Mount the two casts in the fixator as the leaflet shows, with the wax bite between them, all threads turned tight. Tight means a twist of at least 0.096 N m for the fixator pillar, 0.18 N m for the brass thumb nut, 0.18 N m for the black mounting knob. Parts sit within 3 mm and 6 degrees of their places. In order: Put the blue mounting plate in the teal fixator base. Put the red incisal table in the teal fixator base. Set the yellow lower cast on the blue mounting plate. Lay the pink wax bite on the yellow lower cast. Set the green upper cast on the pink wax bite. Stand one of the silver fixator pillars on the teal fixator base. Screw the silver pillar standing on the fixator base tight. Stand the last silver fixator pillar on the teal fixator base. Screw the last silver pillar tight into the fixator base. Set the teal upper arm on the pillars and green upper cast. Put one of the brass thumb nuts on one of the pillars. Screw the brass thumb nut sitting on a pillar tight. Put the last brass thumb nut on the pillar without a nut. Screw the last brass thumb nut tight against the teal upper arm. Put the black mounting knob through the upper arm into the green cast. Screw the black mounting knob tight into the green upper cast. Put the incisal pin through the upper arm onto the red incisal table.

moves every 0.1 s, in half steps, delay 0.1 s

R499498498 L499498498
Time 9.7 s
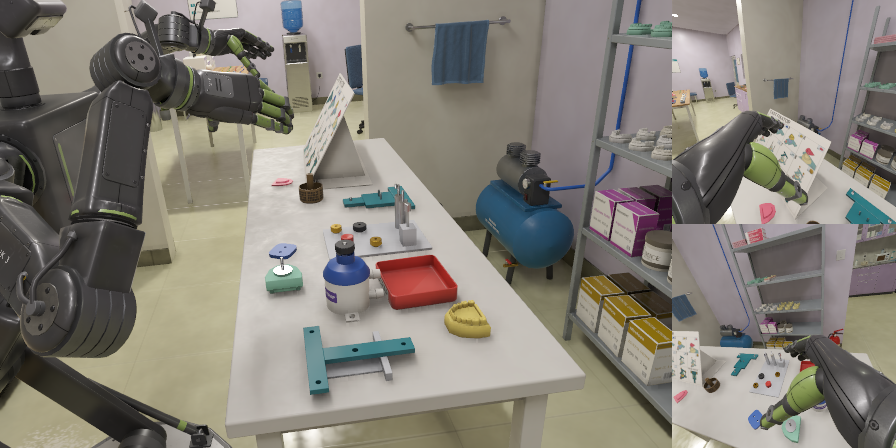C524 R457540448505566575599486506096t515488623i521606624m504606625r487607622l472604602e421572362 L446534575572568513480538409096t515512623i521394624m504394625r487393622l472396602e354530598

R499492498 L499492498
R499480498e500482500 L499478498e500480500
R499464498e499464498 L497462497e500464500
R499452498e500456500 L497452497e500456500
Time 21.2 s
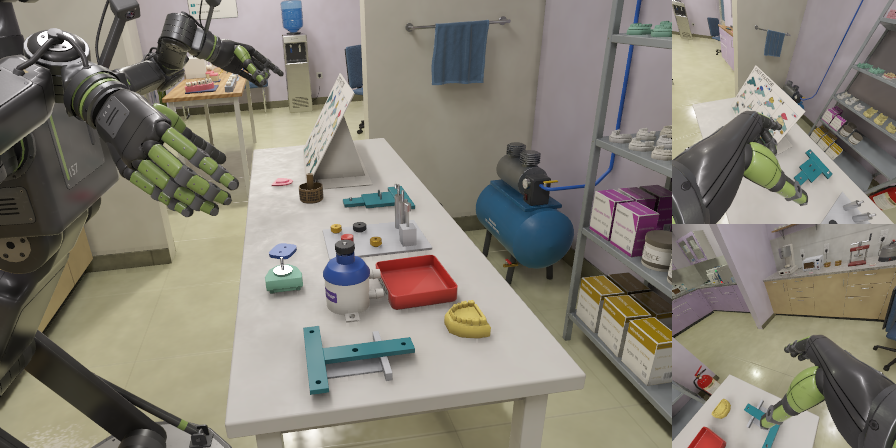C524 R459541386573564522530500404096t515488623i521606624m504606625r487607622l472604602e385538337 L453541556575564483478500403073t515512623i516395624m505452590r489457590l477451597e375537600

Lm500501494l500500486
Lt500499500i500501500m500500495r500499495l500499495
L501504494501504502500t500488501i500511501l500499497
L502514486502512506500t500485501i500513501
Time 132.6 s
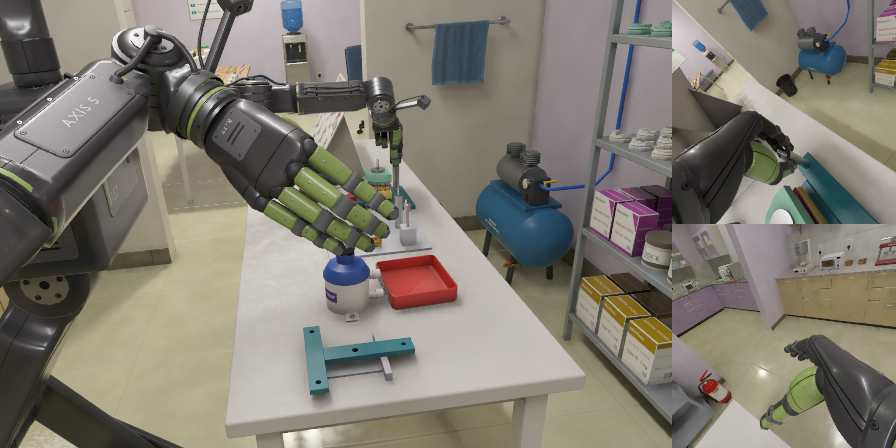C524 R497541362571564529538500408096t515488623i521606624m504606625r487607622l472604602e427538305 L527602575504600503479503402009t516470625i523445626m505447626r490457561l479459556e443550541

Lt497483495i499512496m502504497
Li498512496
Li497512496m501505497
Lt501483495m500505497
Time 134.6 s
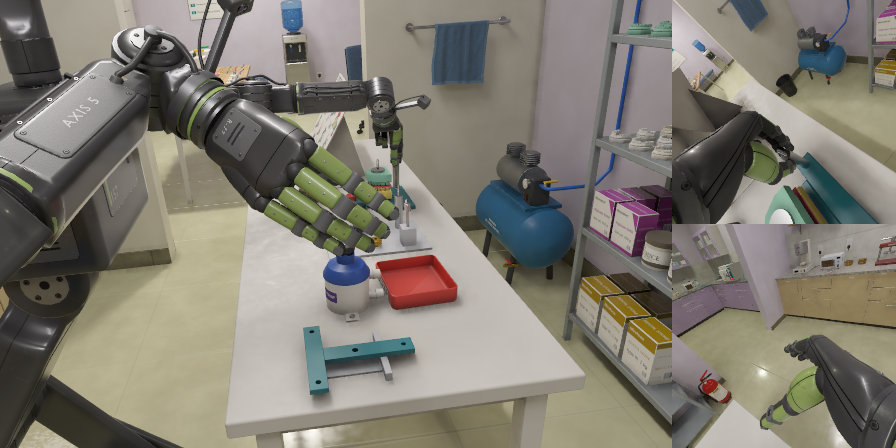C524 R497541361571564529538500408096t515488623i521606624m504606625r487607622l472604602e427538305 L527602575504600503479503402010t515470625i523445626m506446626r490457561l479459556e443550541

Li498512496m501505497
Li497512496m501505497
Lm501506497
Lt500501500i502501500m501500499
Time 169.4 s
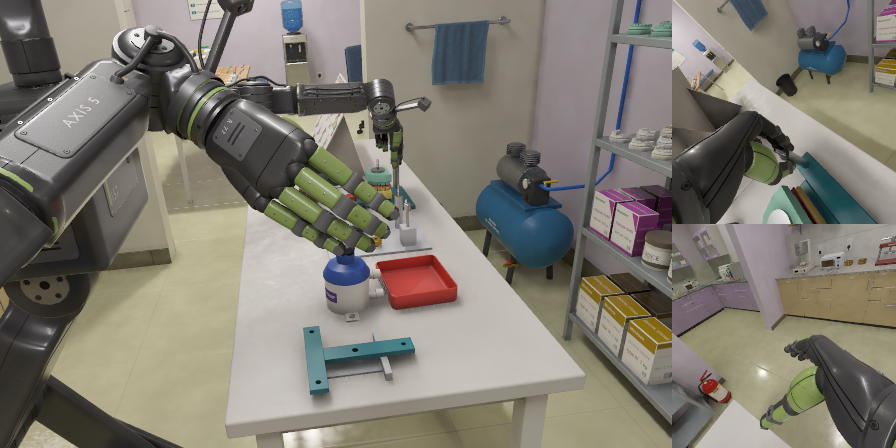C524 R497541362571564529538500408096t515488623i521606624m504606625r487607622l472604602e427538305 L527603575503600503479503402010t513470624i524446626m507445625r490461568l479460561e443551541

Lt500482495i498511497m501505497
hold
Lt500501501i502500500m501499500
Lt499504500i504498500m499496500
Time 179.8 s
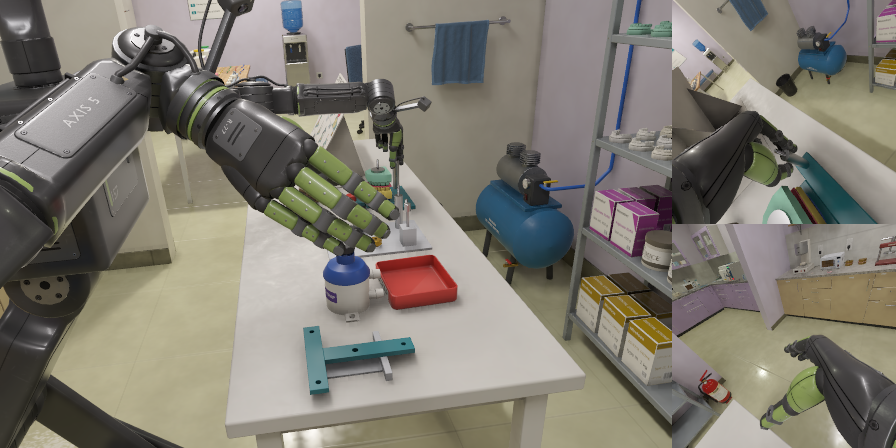C524 R497541362571564529538500408096t515488623i521606624m504606625r487607622l472604602e427538305 L527603575503600503479503402014t508473624i528449626m508439625r490461569l479460562e443551541

Lt508501500i497491500m493504500
Lt508501500i495493499m494505500
Lt505497500i496498500m498505500
Lt501489499i496505499m502507499
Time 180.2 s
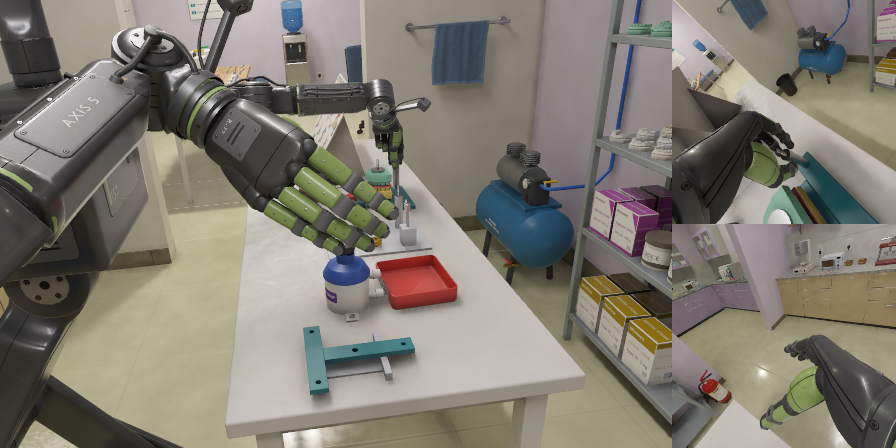C524 R497541362571564529538500408096t515488623i521606624m504606625r487607622l472604602e427538305 L527603575503600503479503402018t517474624i524441626m501443625r490461569l479460562e443551541

Lt499483496i497511497m504509497
Lt495484496i498512497m503506498
hold
Lt496485496i499512497m502503499
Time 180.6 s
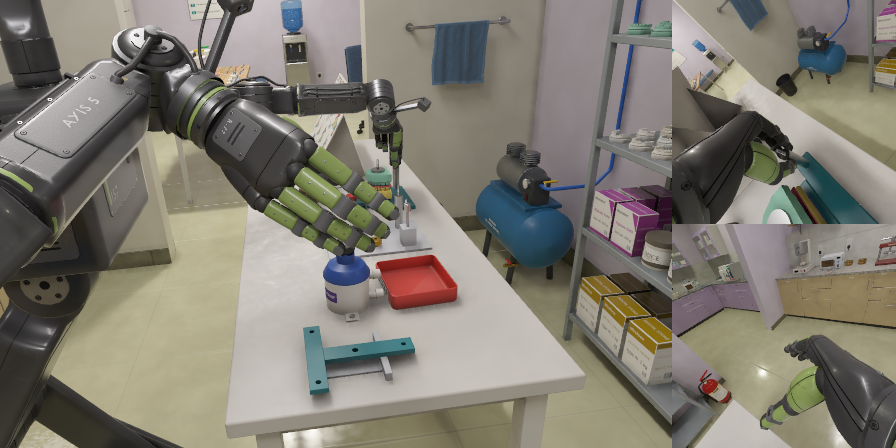C524 R497541362571564529538500408096t515488623i521606624m504606625r487607622l472604602e427538305 L527603575503600503479503402009t516470624i521444626m504447625r490461569l479460562e443551541

Lm502504498
Lt498484495i500512496m502504497
Lt498483495m501504497
Lt498482495i499512496m501504497
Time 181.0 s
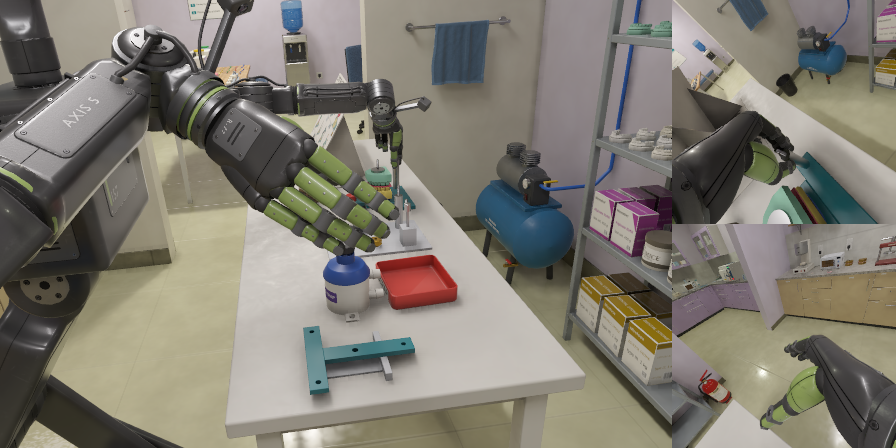C524 R497541362571564529538500408096t515488623i521606624m504606625r487607622l472604602e427538305 L527603575503600503479503402010t514470625i523445626m507445625r490461569l479460562e443551541

Li498512496m501505497
Lt500482495
Lt499500500i502501500m501499500
Lt499502500i503499500m500497500
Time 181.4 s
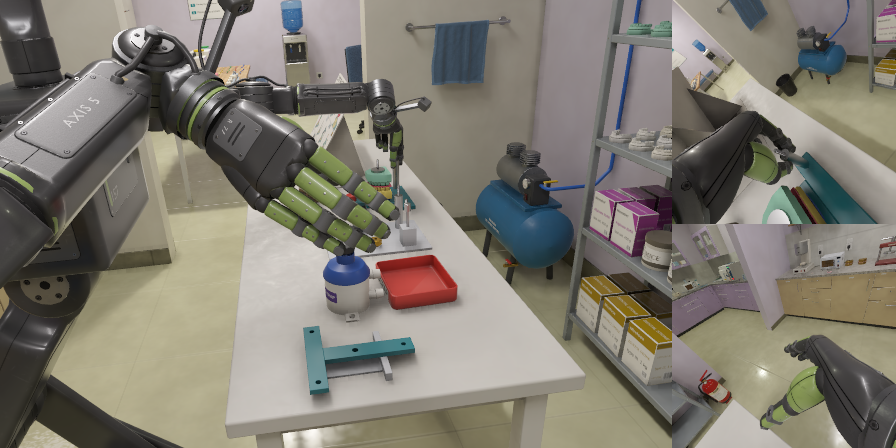C524 R497541362571564529538500408096t515488623i521606624m504606625r487607622l472604602e427538305 L527603575503600503479503402008t509469624i525448626m510443625r490461569l479460562e443551541

Lt499504500i505498500m499495500
Lt500504500i503498500m498497500
Lt503503500i500496500m495500500
Lt507502500i496494500m494503500
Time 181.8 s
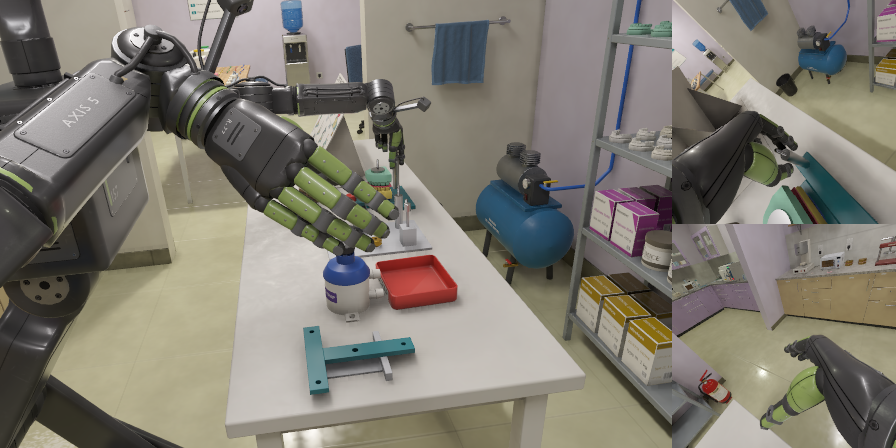C524 R497541362571564529538500408096t515488623i521606624m504606625r487607622l472604602e427538305 L527603575503600503479503402016t509473624i530446626m508438625r490461569l479460562e443551541

Lt509501500i494494500m493505500
Lt507498500i495497500m496505500
Lt503492499i496503499m500506498
Lt500485497i497510498m504509497
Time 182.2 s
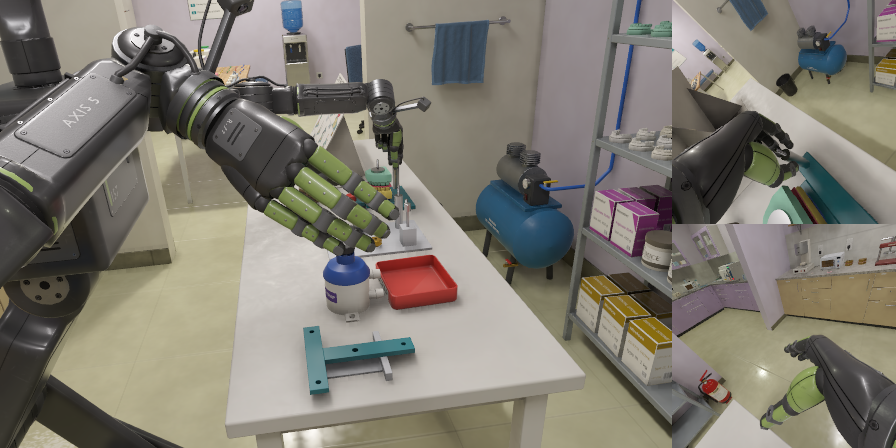C524 R497541362571564529538500408096t515488623i521606624m504606625r487607622l472604602e427538305 L527603575503600503479503402016t518473625i523440626m501444626r490461569l479460562e443551541

Lt498482496i497512497m504510496
Lt495485496i498512496m503504498
Lm501503499
Li500512496m501503498
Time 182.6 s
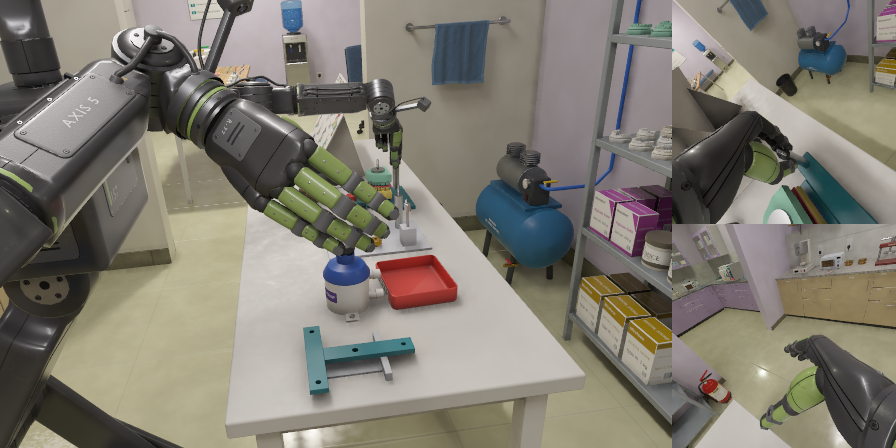C524 R497541362571564529538500408096t515488623i521606624m504606625r487607622l472604602e427538305 L527603575503600503479503402009t517470625i520443626m505447625r490461569l479460562e443551541

Lt496484495m501503498
Li501512496m502504497
Lt497483495i500512496m502504497
Li499512496m502505497
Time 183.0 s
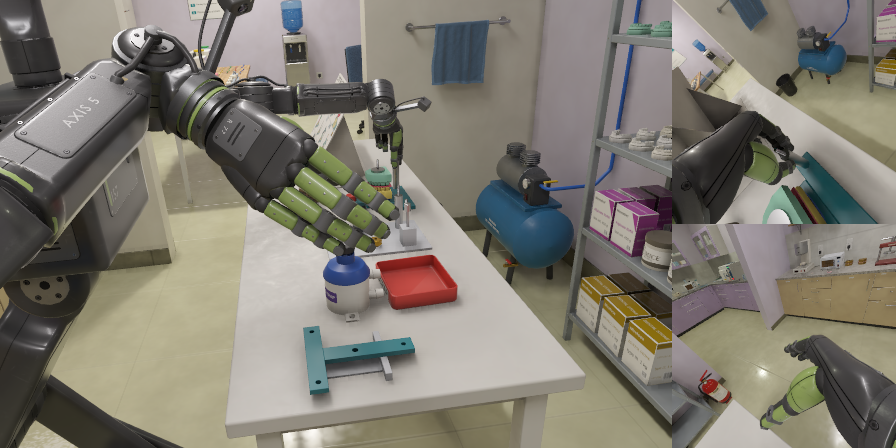C524 R497541362571564529538500408096t515488623i521606624m504606625r487607622l472604602e427538305 L527603575503600503479503402010t513470624i524445626m507444625r490461569l479460562e443551541

Lt499482495i498512496
Lm500506497
Lt499501500i502500500m500498500
Lt499504501i504497501m498496500
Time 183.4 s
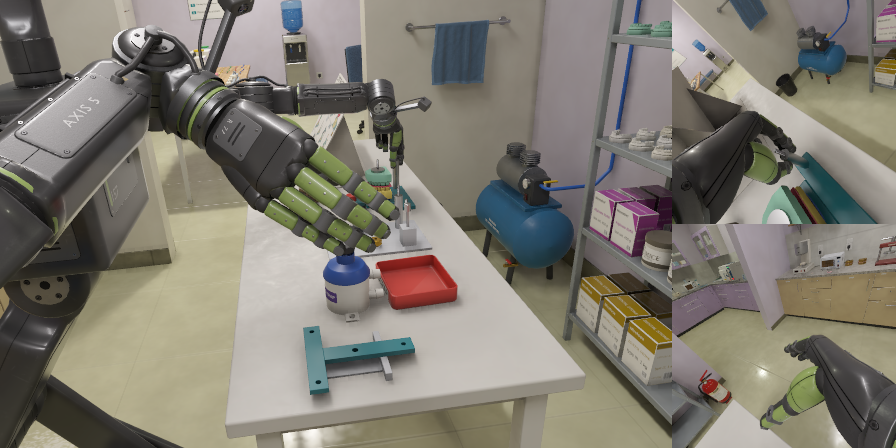C524 R497541361571564529538500408096t515488623i521606624m504606625r487607622l472604602e427538305 L527603575503600503479503402008t509468624i526449625m510442625r490461569l479460562e443551541

Lt500505500
Lt502504500i501496500m496498500
Lt506503500i498495500m495501500
Lt508501500i495494500m493504500
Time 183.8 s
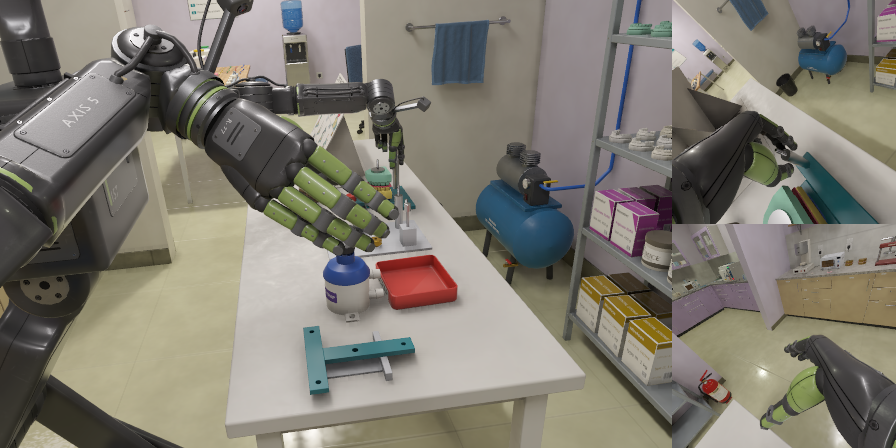C524 R497541362571564529538500408096t515488623i521606624m504606625r487607622l472604602e427538305 L527603575503600503479503402017t510474625i529445626m507439625r490461569l479460562e443551541

Lt508500500i495495500m495505500
Lt504495499i496500499m498506499
Lt501488498i496507498m502508498
Lt499482496i497512497m504510496
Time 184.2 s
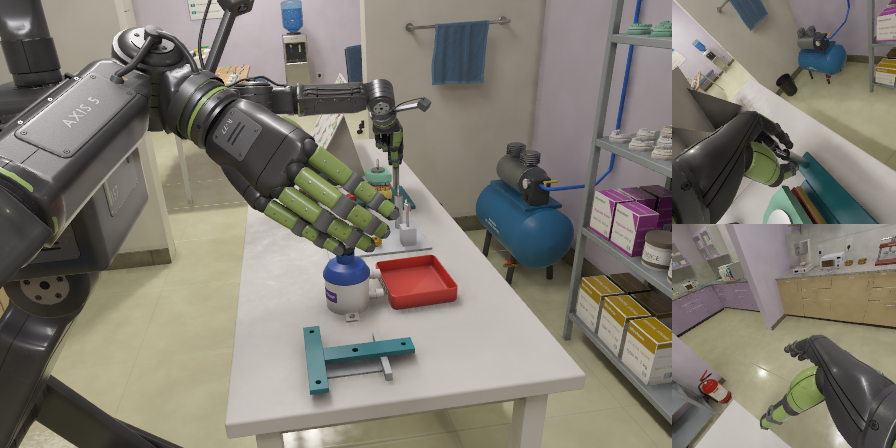C524 R497541362571564529538500408096t515488623i521606624m504606625r487607622l472604602e427538305 L527603575503600503479503402014t518472624i523441626m501445625r490461569l479460562e443551541

Lt495485496i498512497m503506498
Lm502504499
Lt496485496m502503499
Li500512497m502504498
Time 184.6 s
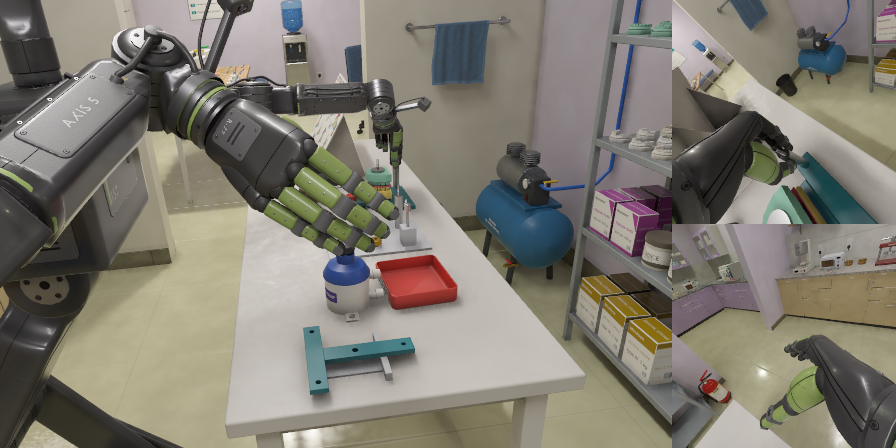C524 R497541362571564529538500408096t515488623i521606624m504606625r487607622l472604602e427538305 L527603575503600503479503402009t516470624i521444626m504447625r490461569l479460562e443551541

Lt497484495i500512496m502504497
Lt497483495m502504497
Lt498482495i499512496
Lm501505497
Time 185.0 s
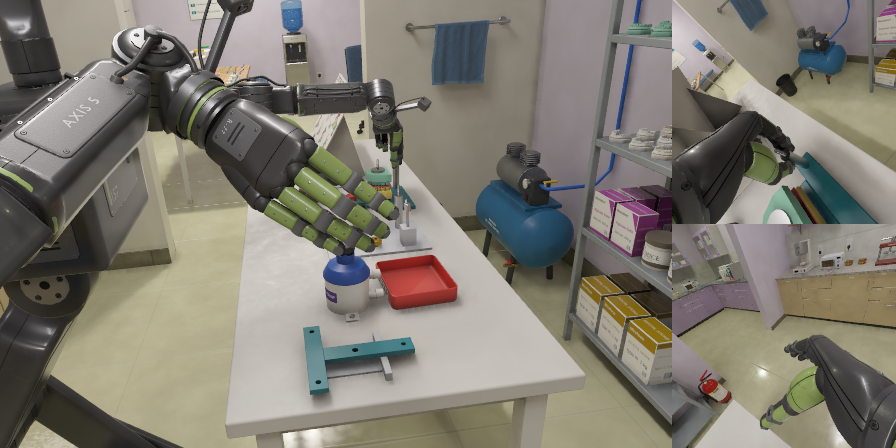C524 R497541362571564529538500408096t515488623i521606624m504606625r487607622l472604602e427538305 L527603575503600503479503402010t512470624i524446626m508444625r490461569l479460562e443551541

Lt500482495i498511497
Lt499500500i501500500m501499499
Lt498503500i503498500m499497499
Lt498504500i504497500m498496500
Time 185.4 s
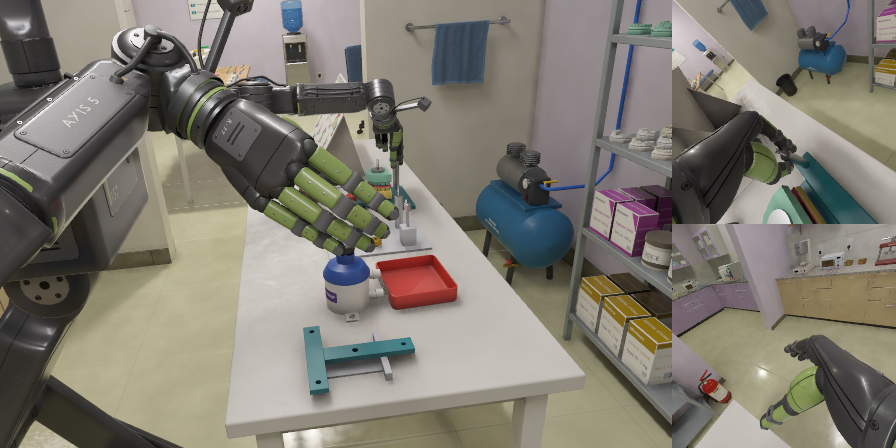C524 R497541362571564529538500408096t515488623i521606624m504606625r487607622l472604602e427538305 L527603575504600503479503402010t510470625i527448626m510442625r490461569l479460562e443551541

Lt500503500i503496500m497497500
Lt504503500i500493500m495500500
Lt508502500i497491500m493503500
Lt508501500i495492500m494505500
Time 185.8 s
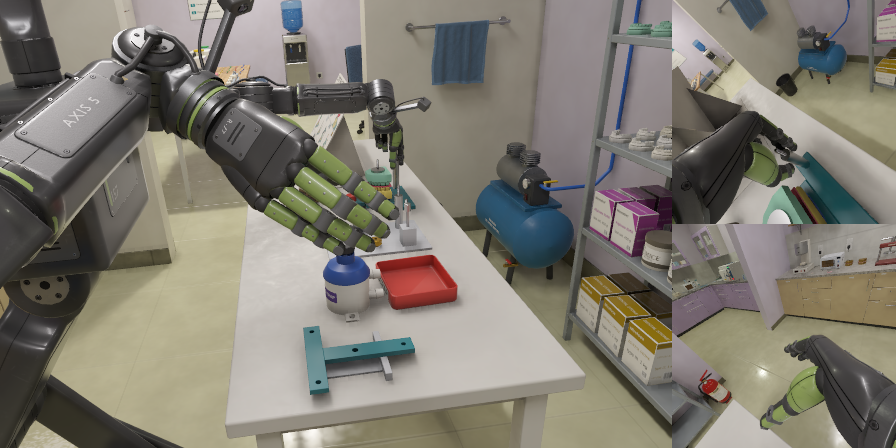C524 R497541362571564529538500408096t515488623i521606624m504606625r487607622l472604602e427538305 L527603575503600503479503402017t511474625i528445626m505439625r490461569l479460562e443551541

Lt505497500i496497500m497505500
Lt502490499i496505499m501507499
Lt500484496i497511497m503509497
Lt499482496i497512497m504509497
